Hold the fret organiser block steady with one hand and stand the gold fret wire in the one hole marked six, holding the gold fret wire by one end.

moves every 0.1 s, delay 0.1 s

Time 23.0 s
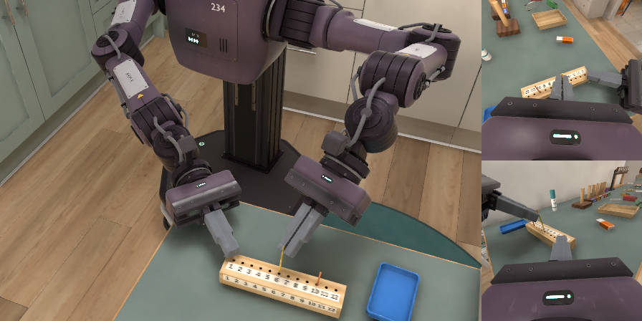C543 R495656367546516413411500454000e431651494 L513649362443558441429503571002e588632462

L500505496
hold
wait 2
L500503499
L500504499
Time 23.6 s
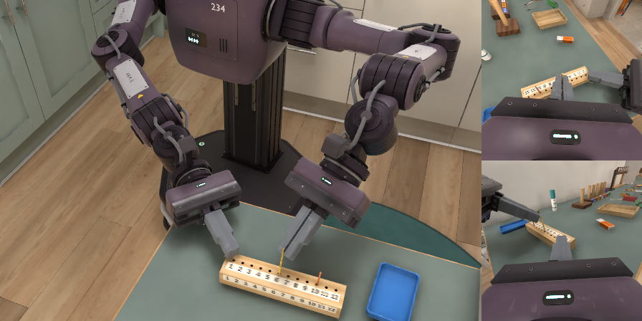C543 R495656367546516413411500454000e431651493 L513649361443558441429503571002e588632462

L500504498
L500506498
L500507498
hold
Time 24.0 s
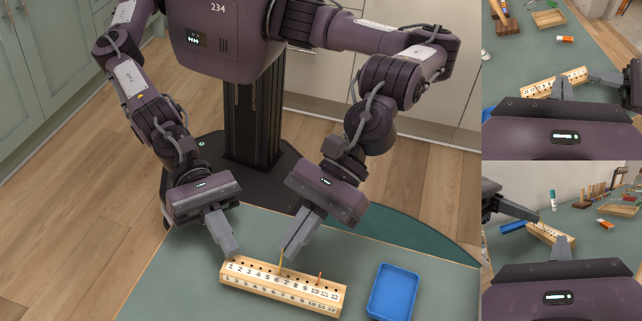C543 R495656368546516413411500454000e431651493 L513650362443557441429503571002e589632462

hold
L501504497
L500501497
L500500498
